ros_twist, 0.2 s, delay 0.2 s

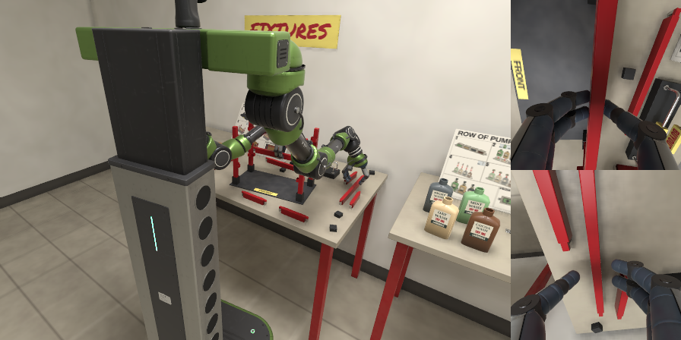R 723 -389 806, 20 -1 -98, 16 99 3, 40, tips 0 -30 146, 12 28 146, -12 28 147. L 687 -22 878, 7 2 -100, 100 -4 7, 10, tips 0 13 145, 12 -14 146, -12 -14 146. Base. Camera -633 -518 1477, 81 39 -44, 44 -90 1

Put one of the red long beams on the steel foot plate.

right_twist: {linear: {x: 0.000, y: 0.000, z: 0.000}, angular: {x: 0.00, y: 0.00, z: 0.00}}
right_gripper: {position: 0.040}
right_thumb: {thumb_x: 0.000, thumb_y: 0.000, thumb_z: 0.000}
right_index: {index_x: 0.000, index_y: 0.000, index_z: 0.000}
right_middle: {middle_x: 0.000, middle_y: 0.000, middle_z: 0.000}
left_twist: {linear: {x: 0.004, y: 0.005, z: -0.026}, angular: {x: 0.02, y: 0.01, z: 0.00}}
left_gripper: {position: 0.000}
left_thumb: {thumb_x: 0.000, thumb_y: 0.000, thumb_z: 0.000}
left_index: {index_x: 0.000, index_y: 0.000, index_z: 0.000}
left_middle: {middle_x: 0.000, middle_y: 0.000, middle_z: 0.000}
cmd_vel: {linear: {x: 0.000, y: 0.000}, angular: {z: 0.00}}
